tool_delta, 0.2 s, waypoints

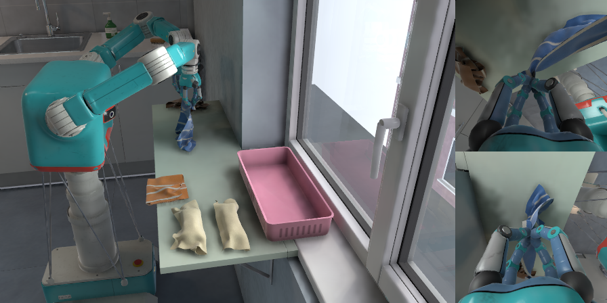R -147 588 1509, -2 100 0, -88 -2 47, 0, tips 0 -9 120, 7 0 119, 0 4 118, -6 0 119. L -199 590 1669, -1 100 -1, 48 0 -88, 0, tips 0 3 121, 9 0 122, 0 -5 123, -6 0 124. Base. Camera 768, 0 47 88, 100 1 0

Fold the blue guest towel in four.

R509489482500500503499t500514491i479500485m500482487r521500485 L505517482500500515500t500481486i472500478m500530474r532500473 B500500500
